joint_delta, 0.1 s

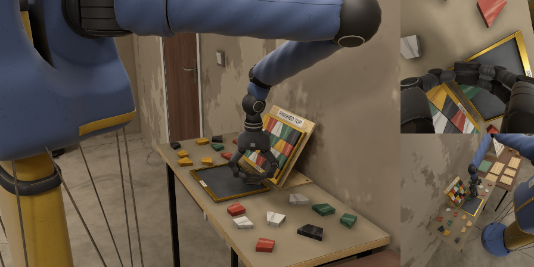R joints 87 53 -120 125 -63 -20 30, 524 -297 59, 0 0 -100, -61 79 0, 44, tips 0 -35 159, 15 32 160, -15 32 160. Torso joints 842. Base. Camera -412 -1162 669, 60 73 -33, 76 -64 -4

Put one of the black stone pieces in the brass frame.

R505485491500506495308485t500512495i500490497m500490497 B500500500
